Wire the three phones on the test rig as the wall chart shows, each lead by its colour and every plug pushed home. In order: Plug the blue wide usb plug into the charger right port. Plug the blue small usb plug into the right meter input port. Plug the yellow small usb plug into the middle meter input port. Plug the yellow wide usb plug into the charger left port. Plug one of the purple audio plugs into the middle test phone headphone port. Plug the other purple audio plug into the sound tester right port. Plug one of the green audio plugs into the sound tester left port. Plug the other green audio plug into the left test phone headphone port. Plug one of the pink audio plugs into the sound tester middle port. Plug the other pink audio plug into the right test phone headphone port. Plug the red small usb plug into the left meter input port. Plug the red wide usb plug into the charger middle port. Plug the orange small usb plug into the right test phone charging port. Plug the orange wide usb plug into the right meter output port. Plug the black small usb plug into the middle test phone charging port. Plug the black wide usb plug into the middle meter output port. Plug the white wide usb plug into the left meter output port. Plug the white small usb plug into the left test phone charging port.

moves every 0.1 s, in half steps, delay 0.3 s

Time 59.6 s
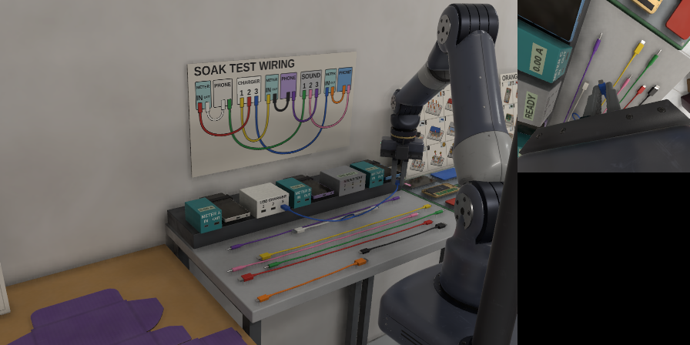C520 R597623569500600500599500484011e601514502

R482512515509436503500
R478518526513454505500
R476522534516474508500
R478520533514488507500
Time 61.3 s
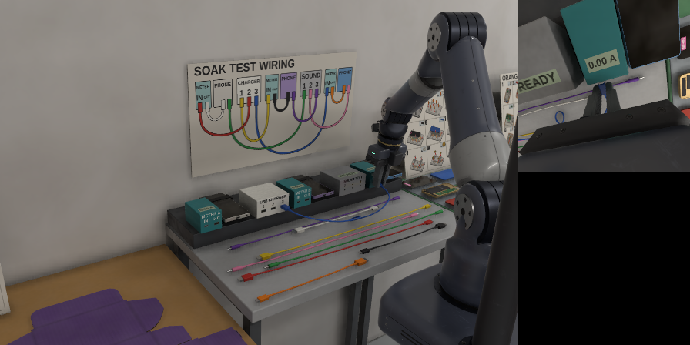C520 R587630581492599514584499554011e599518508

hold
R494496511
R496496507
R498496506
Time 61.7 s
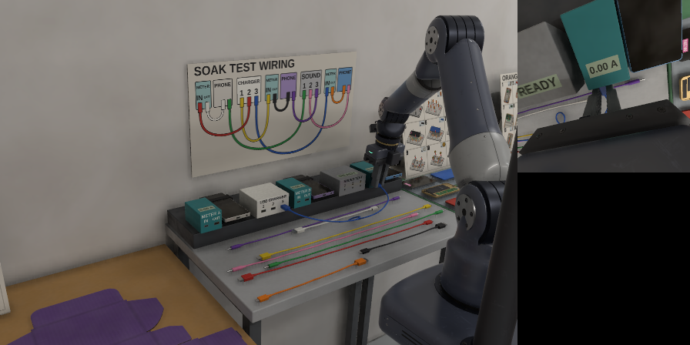C520 R587630582493599512584500554012e598520510

R499496504
R499496502
hold
hold
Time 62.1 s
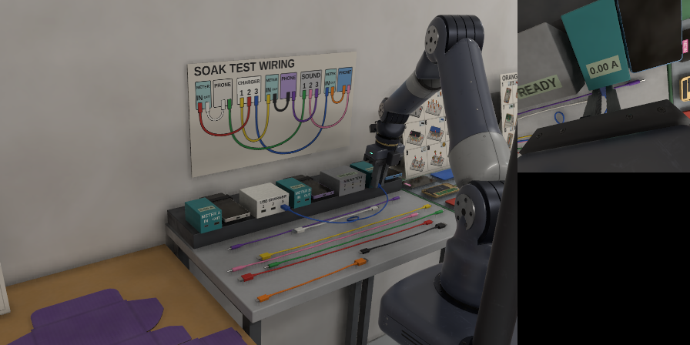C520 R587630582492599513584500554011e598520509

R501496498
R504496493
R508496490
R508496490
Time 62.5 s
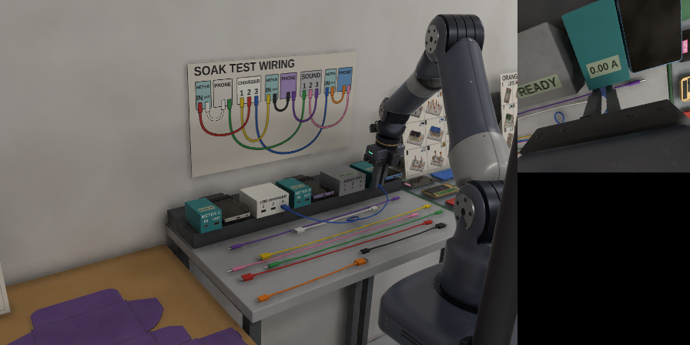C520 R587630582492599513584500554011e598519509

R504498493
R502500494
hold
R501498498
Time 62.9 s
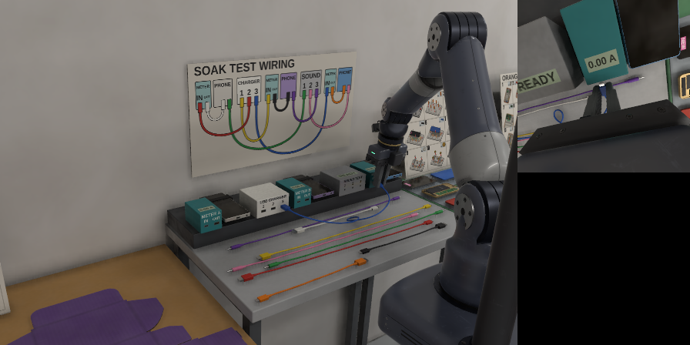C520 R588629581492599514584499554011e599518508

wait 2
R504488495496500499507
R507476492493500496500
R512456489489500494500
R512442489484498490500
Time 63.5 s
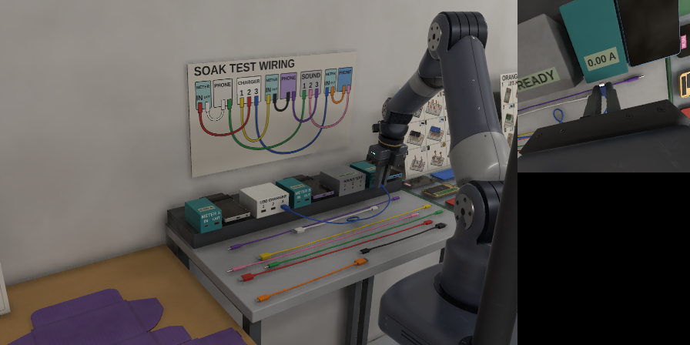C520 R588630580492599514584499554011e599518507

R500448506484500490507
R483462530488500492500
R475486542491500495500
R473504541
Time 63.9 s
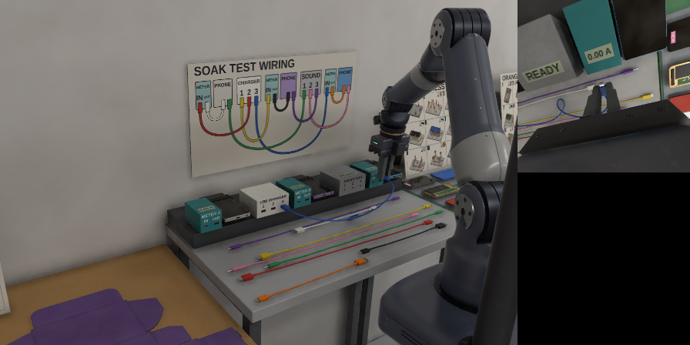C520 R590621578496600506584500554012e599516505

R482516528
R494520513
R499516504
R500508500
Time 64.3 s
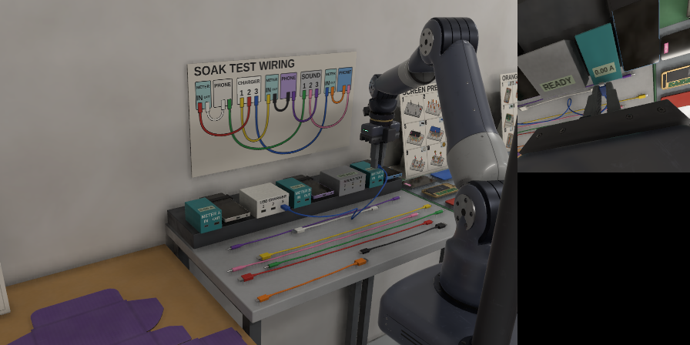C520 R585617586501600499584500554012e596522512

R501504498
R501504496
hold
hold
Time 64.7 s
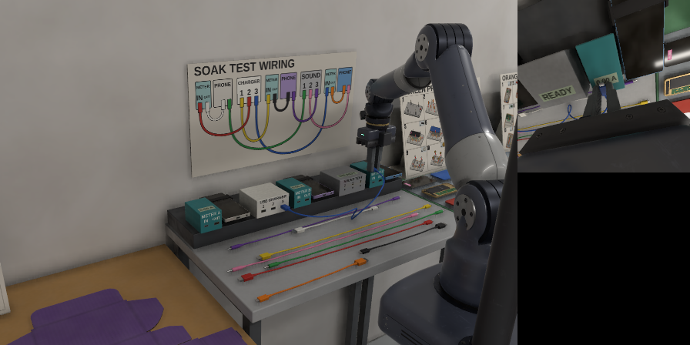C520 R584620588500600499584500554012e595524514

R501504496500500500490
hold
R503494492
R508484484
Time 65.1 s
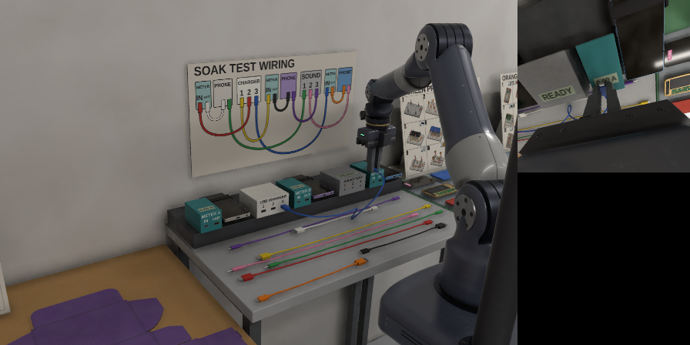C520 R584620588500600500584500554012e595524514

R519486464
R526500448
R521526458
R508546482
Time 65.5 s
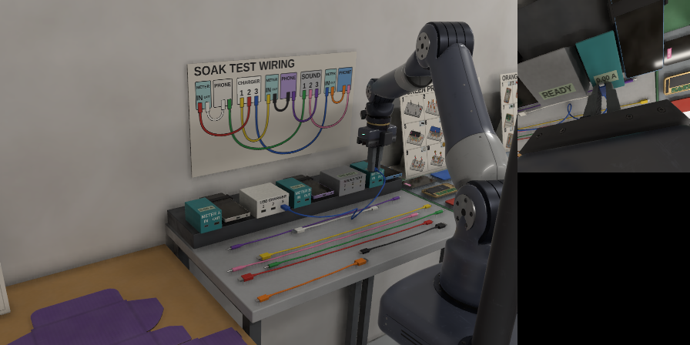C520 R585619587500600500584500554011e595522512

R501546496
R500532500
R501516498
R501506498
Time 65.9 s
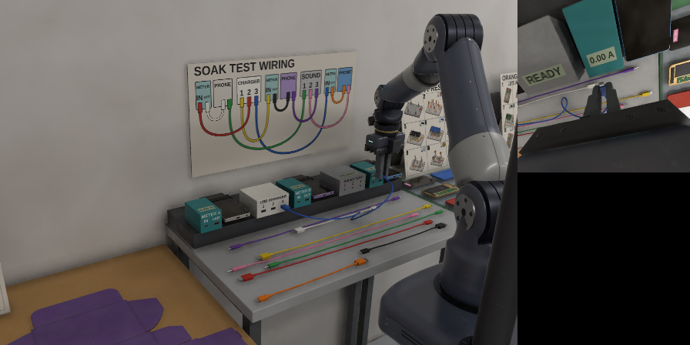C520 R589624579500600499584500554011e597520509

hold
hold
hold
R496500505
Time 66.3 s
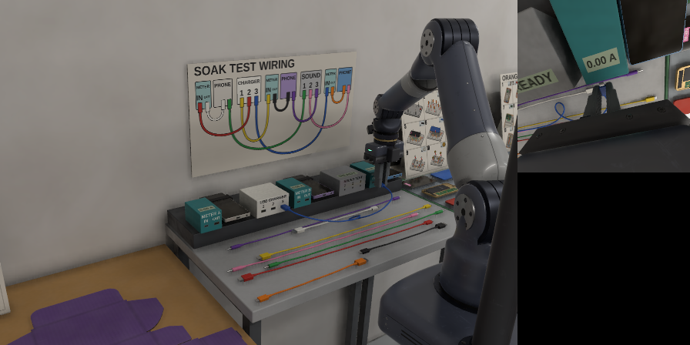C520 R589629579500600499584500554011e597521511

R492500512
R490500516
R490498516
R491498514
R490498516
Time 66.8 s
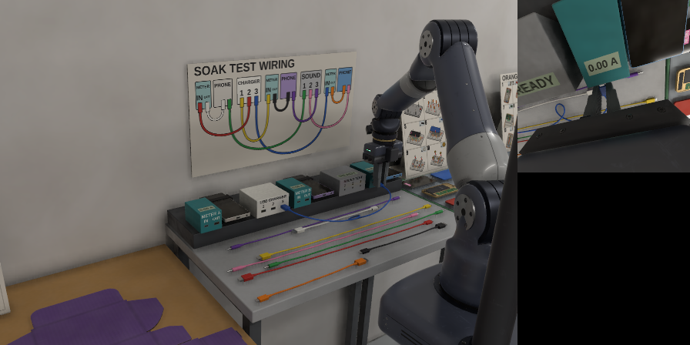C520 R588629580500600499584500554011e596522512

R490498518
hold
R494498513
R495496509
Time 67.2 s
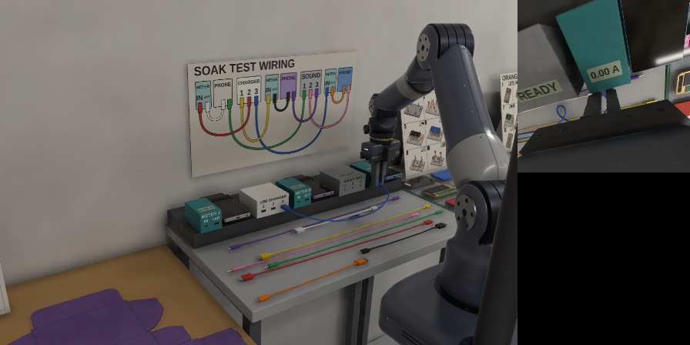C520 R587629582501600497584500554011e595524514

R496496505
R497496503
hold
R499498504
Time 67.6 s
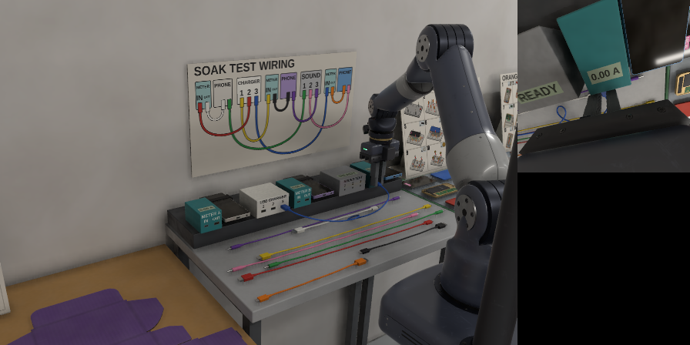C520 R587629582501600498584500554011e595524514

hold
hold
R501496498
R505496491
R509498486
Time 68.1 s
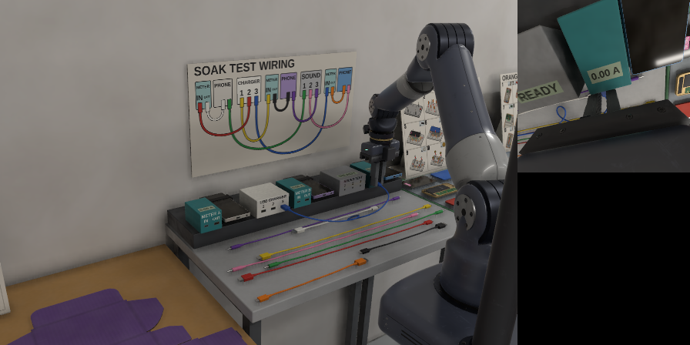C520 R587629582501600499584500554011e596524514

R509498486
R505498491
hold
hold
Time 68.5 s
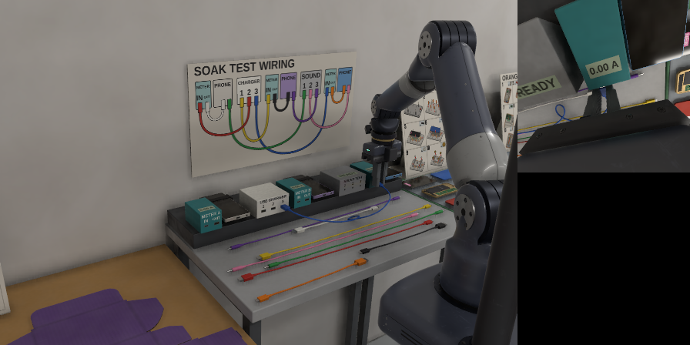C520 R588629580500600500584500554011e596522512

R504486495
R507472492
R512448489
R511434493
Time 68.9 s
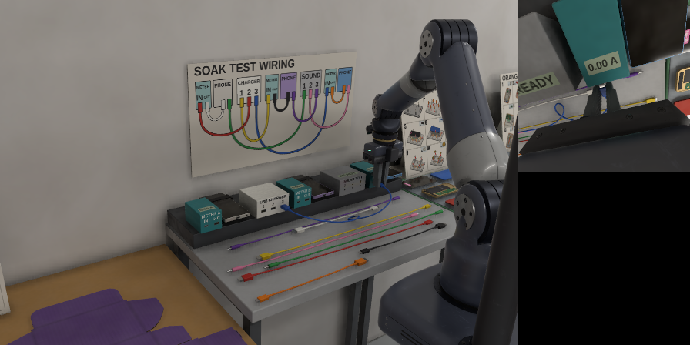C520 R588629580500600499584500554011e596522512

R492448518
R472474545
R463496557
R467506554
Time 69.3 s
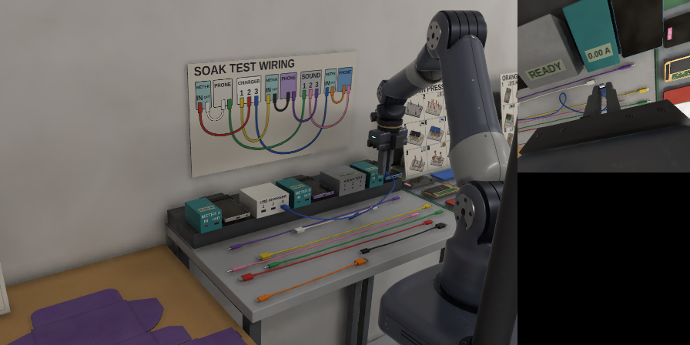C520 R590618579500600500584500554011e598517507

R479516537
R490522516
R497516503
R501508498
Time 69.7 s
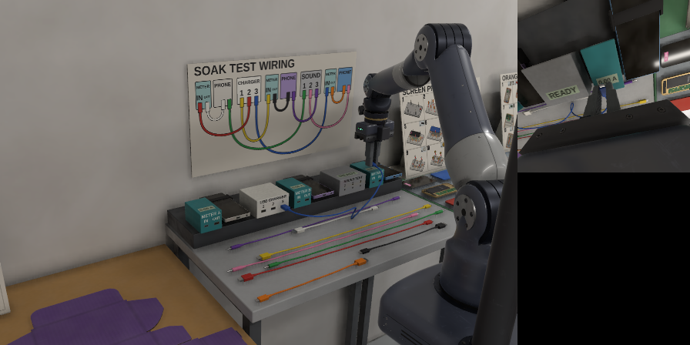C520 R583617591501600499584500554011e595524514

R501506498
R501506498500500500514
R501508498500500500504
R503504499502500501493
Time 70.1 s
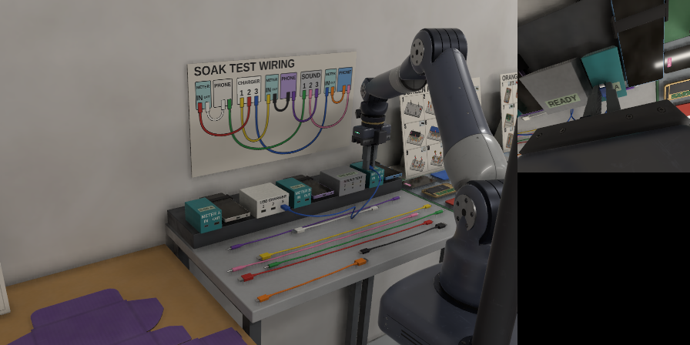C520 R582620592501600500584500554011e594527516

R503504499500500500478
hold
hold
hold
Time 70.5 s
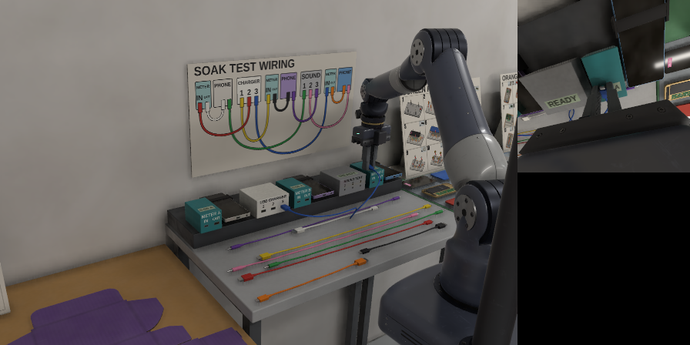C520 R582620592501600500584500554013e594527516

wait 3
R504494495
R506486489
R517484470
R527492452
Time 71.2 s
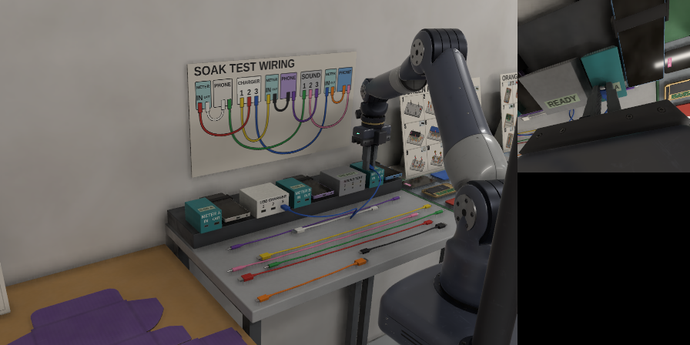C520 R582620592501600500584500554012e594527516

R530500443
R526512448
R517532468
R508546490
